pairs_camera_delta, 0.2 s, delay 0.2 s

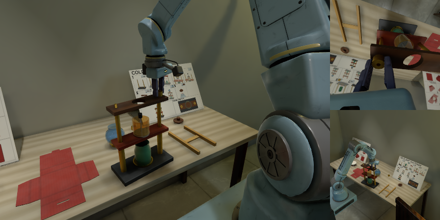R -29 -60 641, 1 91 41, -51 35 -79, 26. Camera 477, -1 -92 -40

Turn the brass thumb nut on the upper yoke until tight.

position x=-6 y=-5 z=+8 rotation rx=+0.5 ry=+48.4 rz=+21.3 grip=-26
